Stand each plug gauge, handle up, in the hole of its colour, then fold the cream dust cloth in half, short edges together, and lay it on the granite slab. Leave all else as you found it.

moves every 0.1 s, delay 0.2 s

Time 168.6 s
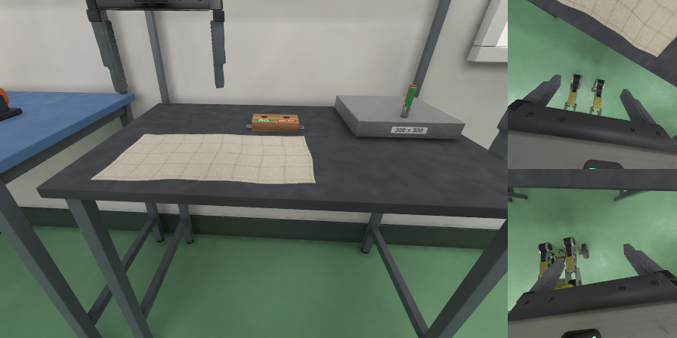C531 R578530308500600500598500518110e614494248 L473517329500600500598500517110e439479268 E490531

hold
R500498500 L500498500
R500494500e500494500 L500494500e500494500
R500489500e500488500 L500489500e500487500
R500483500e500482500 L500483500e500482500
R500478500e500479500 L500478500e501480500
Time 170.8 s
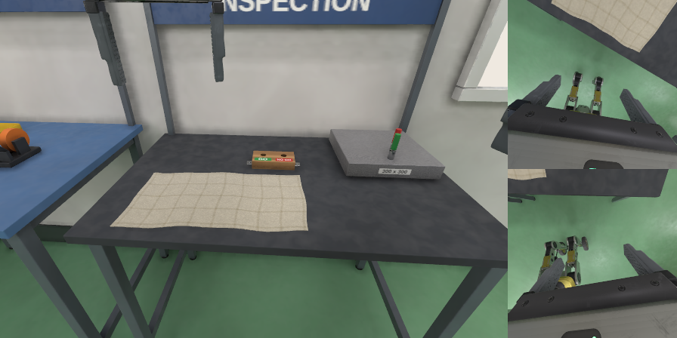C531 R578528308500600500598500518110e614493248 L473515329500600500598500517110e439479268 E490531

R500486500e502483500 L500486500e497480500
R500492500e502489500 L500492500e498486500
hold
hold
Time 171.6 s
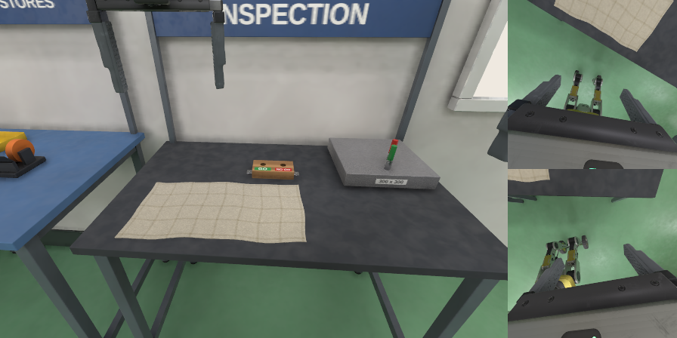C531 R578530308500600500598500518110e614494248 L473517329500600500598500517110e439479268 E490531

R505504497501502500500 L491503494500502497500
R509508494501504500500 L481507488499504494500
R515512490502506500500 L469512481499507492500e447502485
R520516487503508499500e517530486 L460517476499508490500
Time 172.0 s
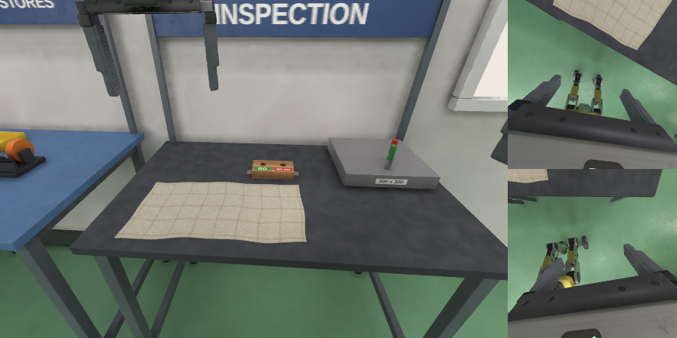C531 R580532306500600501599500515110e616497247 L468519327504600500599496514110e431478265 E490531

R522519485503509499500e514526478 L455520472500508490500
R524520485503510499500e507515469 L452522471500507491500e435523473
R525521484503510499500e502508463 L451523471500506493500e439530473
R525521484503510499500e499506461 L450525472501505495500
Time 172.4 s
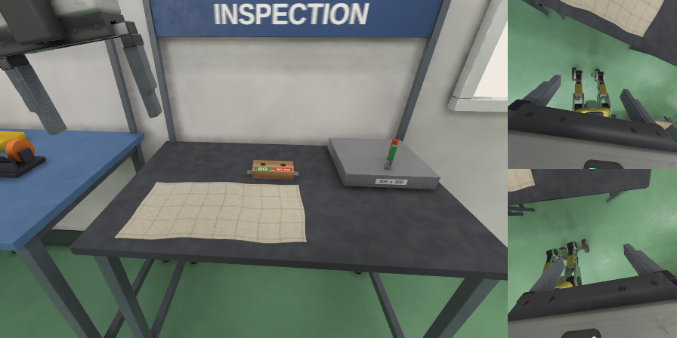C531 R589540300501600506600499502110e622508238 L450528315519598498598481503110e403484255 E490531

R525521484503510500500e496504461 L451526472502504497500e453536468
R525521483503510500500 L451527472502502499500
R524520484503510499500e494507466 L451528474503500501500
R524520484503510499500e493508469 L451529473503499503500
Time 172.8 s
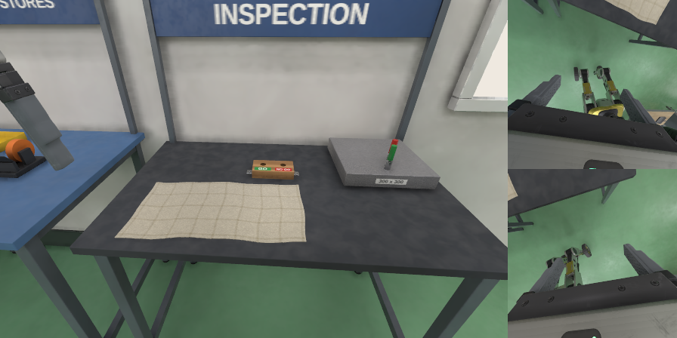C531 R600549294502599511599499487110e621510220 L428539303524597500597476496110e382500240 E490531

R525521484503510499500 L452529473504499504500
R525521484503510499500 L452530473505497506500
R525520485503510499500 L451531472505495509500
R524519485503509499500e492513477 L453531472505495510500
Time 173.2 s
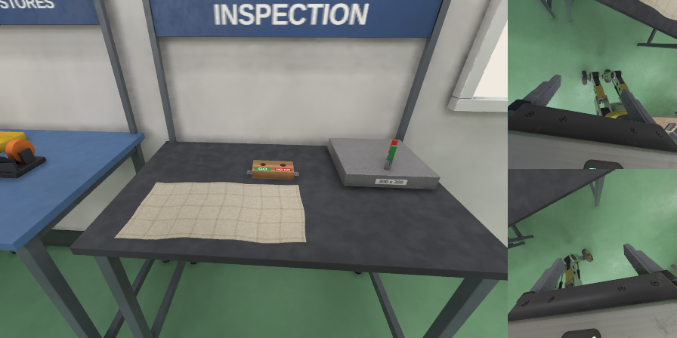C531 R613560286506599515595499470110e617513207 L404554290517598509599483498110e371517222 E490531

R521518486503508499500e495520482 L459528475505494511500
R517515489502507499500 L467522479504494510500
R512510493501505500500 L477514486502495507500
R507505496501503500500 L486508492501497505500
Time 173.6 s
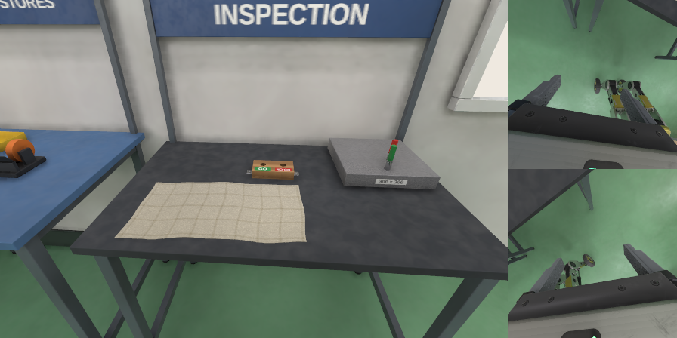C531 R620566281508598518592500460110e614519199 L389564281504599516600496504110e370538207 E490531

L494504497
hold
hold
R500500500
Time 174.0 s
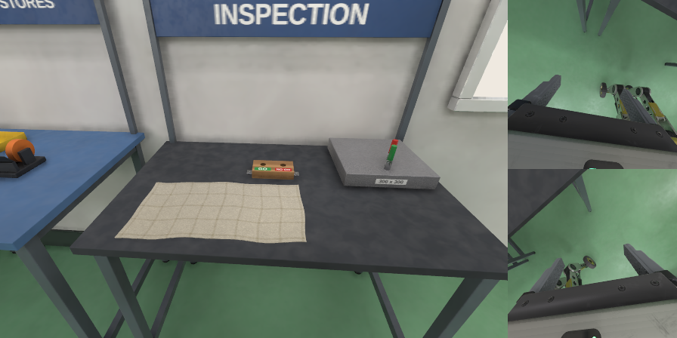C531 R622567280508598519591500458110e613519197 L385566279499598518600500507110e371542205 E490531

B503500496
B511500486
B520500474
R500500501 B529499462
L500500502 B537498452
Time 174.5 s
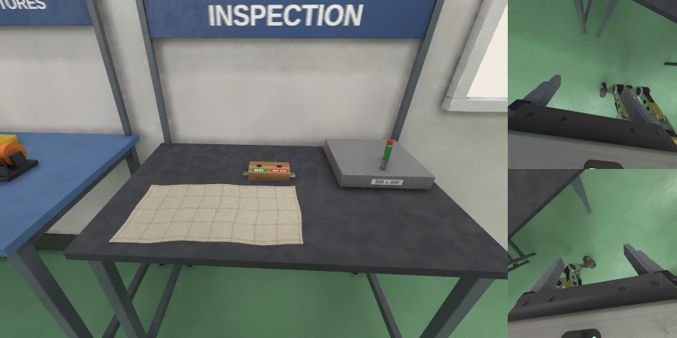C531 R622567280508598519591500458110e613519197 L385566279499598518600500507110e370542205 E490531

R501500500 B544498444
B549497436
R500501500 L500500501 B554496430
B557496426
